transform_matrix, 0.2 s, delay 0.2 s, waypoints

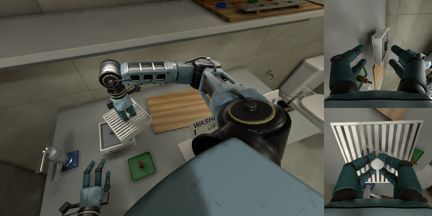R 450 -187 168, 0 0 -100, -100 8 0, 5, tips 19 -12 129, 19 10 129, -19 10 130, -19 -12 130. L 361 16 102, 75 -56 -35, 28 -21 94, 56, tips 19 35 131, 19 -36 131, -19 -36 131, -19 35 131. Base. Head -46 52. Camera 105 -55 644, 43 -44 -79, -72 -70 0
right matrix: -0.078 -0.997 0.000 0.450 -0.997 0.078 -0.004 -0.187 0.004 0.000 -1.000 0.168; gripper: 0.005; thumb: 0.019 -0.012 0.129; index: 0.019 0.010 0.129; middle: -0.019 0.010 0.130; ring: -0.019 -0.012 0.130
left matrix: 0.594 0.282 0.754 0.361 0.805 -0.207 -0.557 0.016 -0.001 0.937 -0.349 0.102; gripper: 0.056; thumb: 0.019 0.035 0.131; index: 0.019 -0.036 0.131; middle: -0.019 -0.036 0.131; ring: -0.019 0.035 0.131
base: 0.000 0.000 0.000
head: -0.801 0.902

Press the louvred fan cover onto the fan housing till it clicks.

right matrix: -0.389 -0.921 0.004 0.469 -0.921 0.389 0.002 -0.121 -0.003 -0.003 -1.000 0.161; gripper: 0.000; thumb: 0.019 -0.009 0.128; index: 0.019 0.002 0.126; middle: -0.019 0.003 0.127; ring: -0.019 -0.003 0.127
left matrix: 0.606 0.279 0.745 0.361 0.795 -0.209 -0.569 0.017 -0.003 0.937 -0.349 0.103; thumb: 0.019 0.035 0.130; ring: -0.019 0.036 0.131
head: -0.797 0.901
